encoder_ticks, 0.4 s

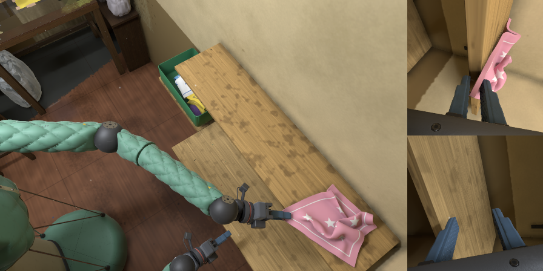R joints -8 29 7 115 24 -35 -84, 728 -470 864, 95 4 -31, 31 1 95, 50. L joints 68 -18 -70 60 6 -45 -36, 894 -542 1117, 77 -56 -30, 25 -18 95, 16. Torso joints 743. Base. Camera 595 -554 2079, 23 37 -90, 84 -55 -2
1953,2374,2132,3358,2324,1649,1098,50,2817,1839,1249,2732,2116,1538,1637,16,743,0,0,2048

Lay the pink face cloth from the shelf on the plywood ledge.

1953,2374,2132,3358,2324,1649,1098,50,2821,1838,1249,2734,2120,1527,1635,10,743,0,0,2048
